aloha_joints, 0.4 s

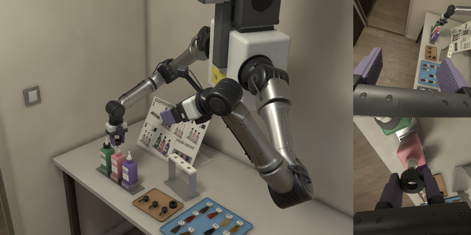R joints 15 52 -39 81 54 -69 -87, 418 -456 227, -1 0 -100, -97 -24 1, 37. L joints 21 58 23 125 -70 88 -14, 389 354 779, 43 -75 -51, -86 -51 3, 94. Torso joints 762. Base. Camera 744 1351 1313, -29 -84 -46, -95 33 1
[0.368, 1.013, 0.403, 2.174, -1.221, 1.536, -0.247, 1.00, 0.265, 0.901, -0.687, 1.411, 0.943, -1.198, -1.523, 0.40, 0.762, 0.000, 0.000, 0.000]

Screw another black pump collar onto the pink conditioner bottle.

[0.367, 1.012, 0.403, 2.174, -1.221, 1.536, -0.247, 1.00, 0.275, 0.840, -0.708, 1.296, 0.921, -1.136, -1.581, 0.34, 0.763, 0.000, 0.000, 0.000]
